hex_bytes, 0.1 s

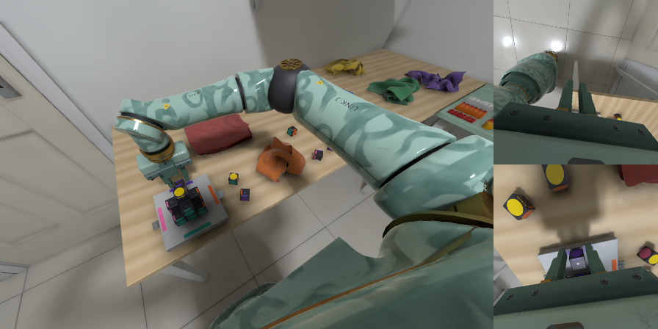R -200 409 259, 0 100 0, 87 0 49, 36. L -387 269 -26, 0 100 -1, -43 1 90, 12. Base. Head -30 52. Camera 451, 0 79 61, 100 0 0

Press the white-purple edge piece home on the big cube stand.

82E7FE7F77FD7547F3AC4800800800800800800E42800800800800800
